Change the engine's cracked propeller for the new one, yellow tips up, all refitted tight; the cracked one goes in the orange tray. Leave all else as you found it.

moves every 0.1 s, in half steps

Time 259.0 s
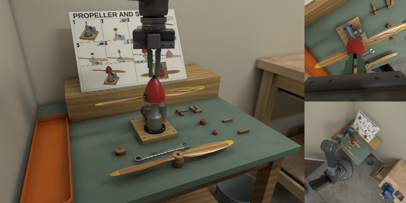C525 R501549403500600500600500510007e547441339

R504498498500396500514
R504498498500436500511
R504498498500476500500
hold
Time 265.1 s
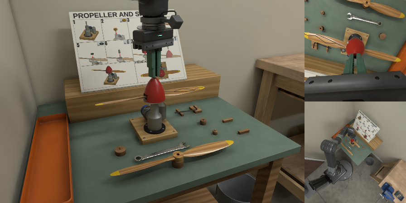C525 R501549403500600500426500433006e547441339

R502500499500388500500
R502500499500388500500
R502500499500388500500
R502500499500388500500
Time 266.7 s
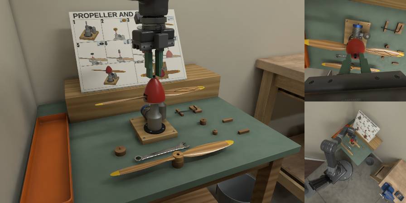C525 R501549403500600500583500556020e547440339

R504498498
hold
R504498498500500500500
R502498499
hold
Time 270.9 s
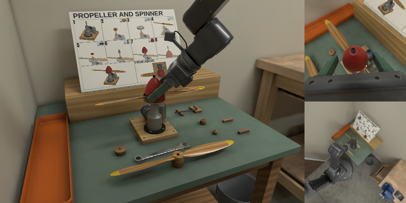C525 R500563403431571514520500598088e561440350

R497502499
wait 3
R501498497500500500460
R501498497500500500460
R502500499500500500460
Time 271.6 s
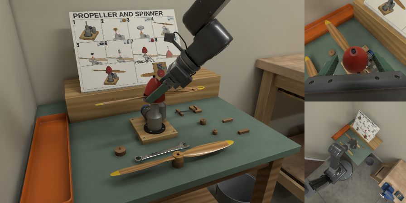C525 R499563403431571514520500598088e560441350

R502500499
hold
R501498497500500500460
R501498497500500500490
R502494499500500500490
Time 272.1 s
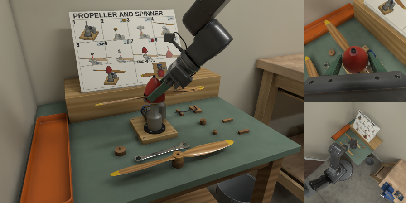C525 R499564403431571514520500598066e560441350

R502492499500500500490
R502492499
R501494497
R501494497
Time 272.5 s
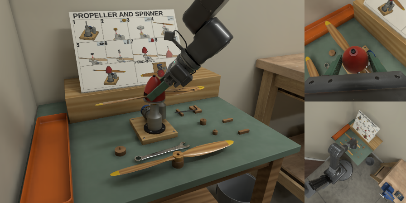C525 R499562403431571514520500598066e561440350

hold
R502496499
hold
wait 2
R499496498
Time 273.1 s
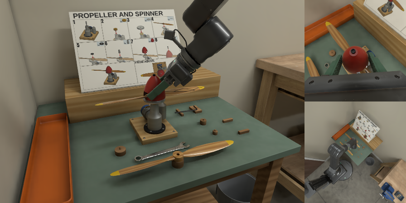C525 R499562403431571514520500598066e561440349

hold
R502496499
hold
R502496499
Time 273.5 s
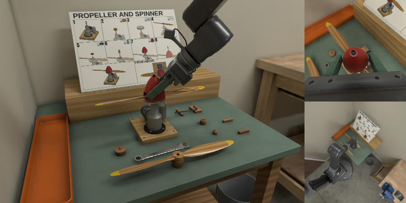C525 R499561403431571514520500598067e561440349

R501494497
R501480497500500500460
R501462497500500500490
R502446499500500500490
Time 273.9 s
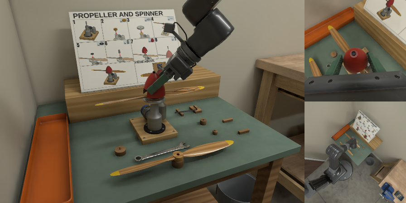C525 R499557403431571514520500598064e562438346

R502440499502500499490
R502448499
R501460497
R499478498
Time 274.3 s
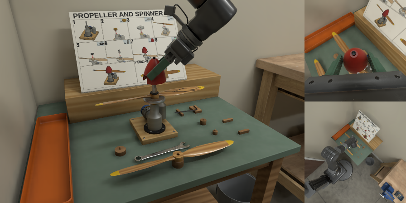C525 R500546403431571514520500598064e566433339

hold
hold
hold
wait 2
R522500510501504502500
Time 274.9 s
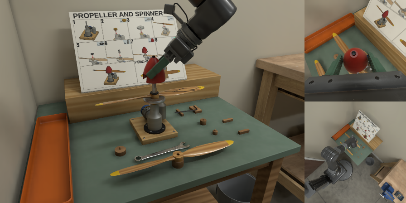C525 R499546403431571514520500598064e566433338

R543502525501508502500
R570504542498514501500
R587506552500518500500
R599506560500522500500
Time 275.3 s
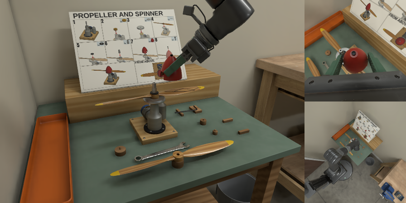C525 R515547413432570522531500595064e571433342

R607508564500524500500
R610508566500524500500
R609508567500524500500
R609512567501524497500
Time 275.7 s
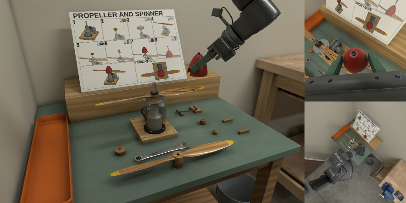C525 R539549428437570533547501588064e580435348

R605518564501524497500
R596542557500522500500
R583570548500516500500
R558596530502508499500
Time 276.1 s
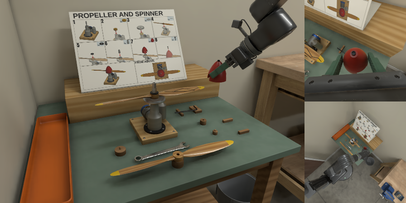C525 R556558438442571541558501582064e588441359

R537610515
R523616508
R519610505
R517590504
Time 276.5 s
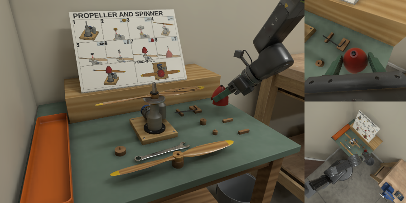C525 R563583441443571542559500581064e592456376

R512566502
R506544498
R501528497
R499514498
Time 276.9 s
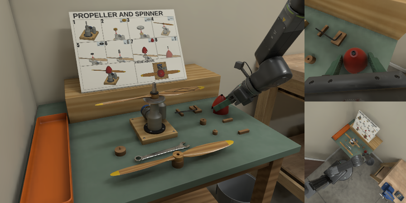C525 R564593442442569542559500581064e595463383

hold
hold
R500500500500500500500
hold
hold
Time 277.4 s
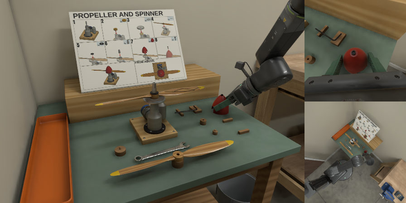C525 R565593442442569543559500581064e595464383

hold
R499498498
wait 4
R499498498500500500524
hold
hold
hold
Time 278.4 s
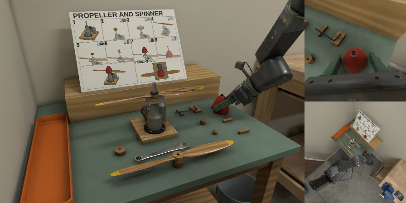C525 R565593442442569542559500581082e595464383

hold
hold
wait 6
R505494491499500498500
R516484482498500496500
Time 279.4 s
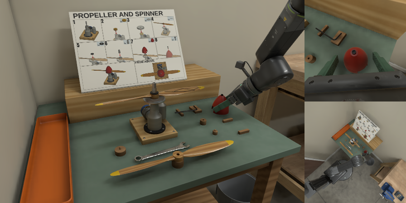C525 R566592441442570542559500581088e595463382

R530464468498498496460
R539440453500490496460
R523432436502468488460
R490446415503438477500
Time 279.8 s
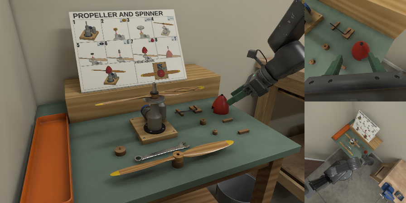C525 R571580430441574533545496589054e598453373

R460464404503414471461
R446476401505404470500
R440484404504402474500
R439488406506400478500
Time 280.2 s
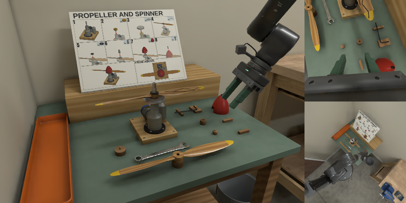C525 R560575410447585496476490596043e586445365

R439490411507398480500
R442492418506398482500
R445492426505398485500
R448494433503400488500
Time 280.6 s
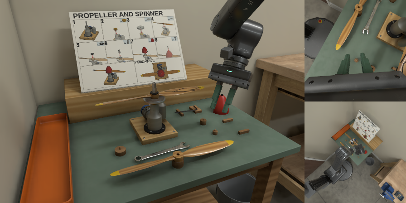C525 R548574393473591468415493552026e571444359

R450494438502400488500
R451494445500400489500
R449494452500400489500
R448496459500400489500
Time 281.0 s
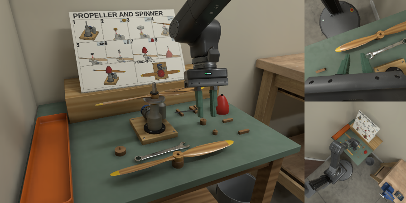C525 R537573383509592461402501480026e554445353

R446498464497400488500
R444500469496400486500
R442504476496400486500
R440508482497402484500
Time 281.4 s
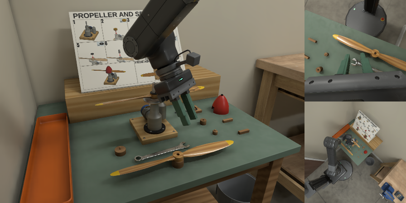C525 R524573377542588479443507418026e536449343

R437516485496404480500
R437528490494406476500
R443542494494412474500
R454554498493418473500
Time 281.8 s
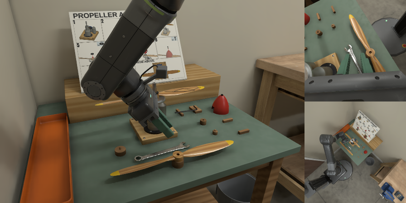C525 R511580375562578511509507401026e518459334

R468556501494432476500
R481552501494450481500
R494536500495472489500
R498516501498488496500
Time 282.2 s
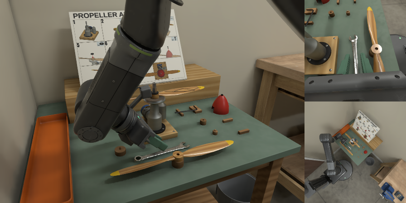C525 R506590376565571528540500408026e508471329

hold
R504498498
hold
R507506501
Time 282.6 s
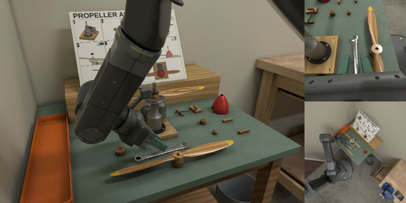C525 R506590376564571529541500409026e507471329

R510520504
R512528503
R508526503
R504516500
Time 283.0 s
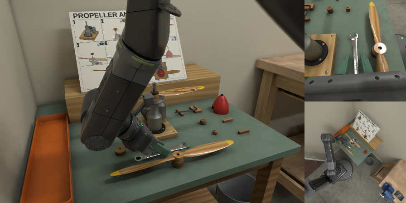C525 R508595377564571529541500409026e506474331

hold
R502500499
R502498499500500500474
hold
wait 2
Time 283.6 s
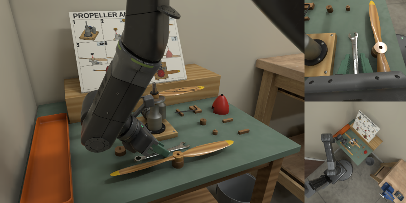C525 R508596377565571529541500409016e505475331

hold
hold
hold
R502488499
R502478499
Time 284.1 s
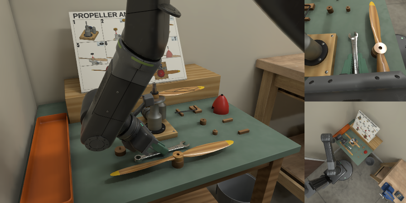C525 R508595377564571529541500409012e506474331

R504474498
R504478498
R502486499
hold
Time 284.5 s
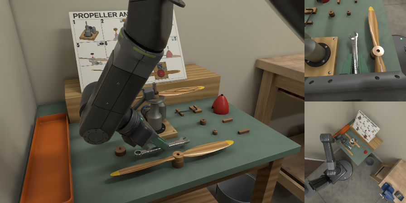C525 R508591377564571529541500409012e508471330

R502498499
hold
R501494497
R492478497
R479458496501500497500
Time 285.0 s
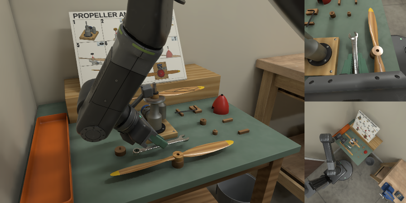C525 R507589377564571529541500409012e508470330

R465432493502500495500
R455414491505500496500
R450402495505498496500
R445402504505494496500
